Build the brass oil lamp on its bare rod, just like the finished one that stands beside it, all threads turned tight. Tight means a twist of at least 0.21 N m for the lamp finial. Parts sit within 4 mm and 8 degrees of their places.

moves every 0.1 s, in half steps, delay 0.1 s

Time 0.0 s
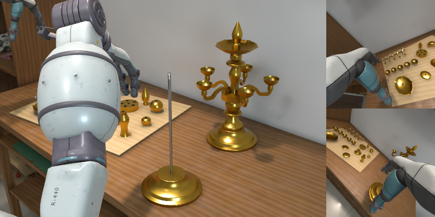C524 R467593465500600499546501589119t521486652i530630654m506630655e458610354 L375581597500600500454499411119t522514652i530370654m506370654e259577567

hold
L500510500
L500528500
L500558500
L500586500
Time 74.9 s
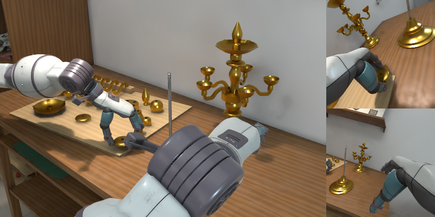C524 R524594389503586551564459565119t521486652i530630654m506630655e427631314 L463652524503600501401503487051t521479653i534406655m509409654e336613575

L504496521
hold
hold
hold
hold
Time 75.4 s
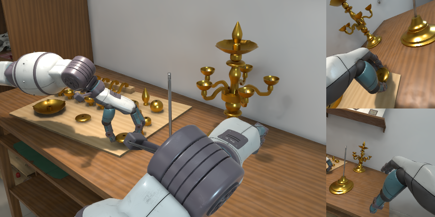C524 R524594389503586551564459565119t521486652i530630654m506630655e427631314 L464652528503600501401503487051t521479653i533406655m509409654e334611576

L500482500
L502462496
L510436485500506500500e528476509
L519422471500510500500e544470508
L528412462500514500500
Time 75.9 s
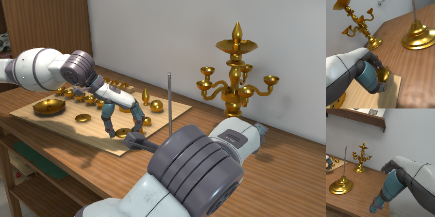C524 R524594389503586551564459565119t521486652i530630654m506630655e427631314 L465645527503600501401503488051t521479653i533406655m509409654e336609577

L531412457499518501500
L532412455500518503500
L532412455500518500500
L532412455500518500500
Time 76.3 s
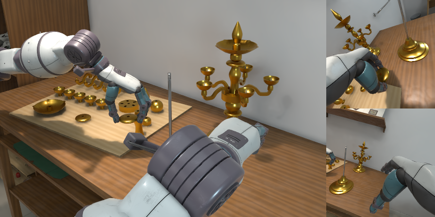C524 R524594389503586551564459565119t521486652i530630654m506630655e427631314 L471628518502600500400502499051t521479653i533406655m509409654e349603578

L531414457500518500500
L532412455500518500500e571458490
L531414454500518500500e570456489
L532412455500518500500e570454486
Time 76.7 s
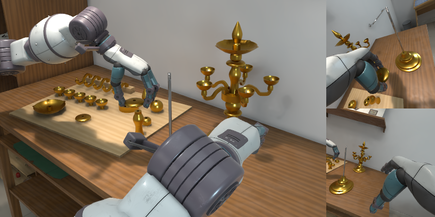C524 R524594389503586551564459565119t521486652i530630654m506630655e427631314 L477611510503600501401502512051t521479653i533406655m509409654e362597576

L531414454500518500500
L534414454500518500500
L532416453499518501500
L534414451500518500500
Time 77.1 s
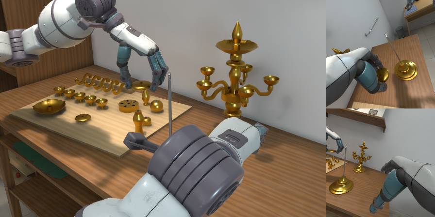C524 R524594389503586551564459565119t521486652i530630654m506630655e426631314 L484594500502600501403502524051t521479653i533406655m509409654e376588572

L535416450500518500500
L537420446500518500500
L538426444500518500500
L539438440500518500500
